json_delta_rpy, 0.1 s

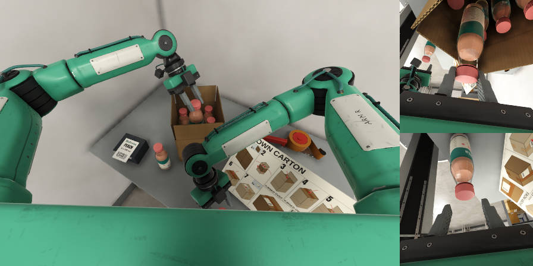R 230 -64 219, -43 -39 -81, 68 -74 -1, 55. L 548 29 357, -37 -46 -80, 77 -63 1, 37. Base. Head 2 55. Camera 128 2 792, 56 2 -83, 3 -100 0

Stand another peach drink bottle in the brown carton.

{"left": {"position": {"x": -0.9, "y": -0.1, "z": -23.1}, "grip": 0.24}}
